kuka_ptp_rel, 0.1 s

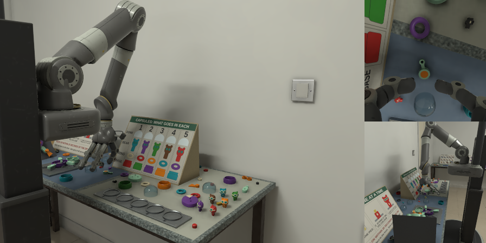R joints -1 48 34 133 -81 29 -107, 350 201 45, -5 -1 -100, -94 -32 5, 32, tips 0 -29 158, 30 124 157, 0 26 160, -30 125 157. Torso joints 855. Base. Camera -376 -929 441, 73 67 -15, 67 -74 1

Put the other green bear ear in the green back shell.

PTP_REL {A1 -0.81, A2 1.03, A3 -1.09, A4 -0.45, A5 -1.54, A6 -0.65, A7 1.37}
GRIP(31.4)
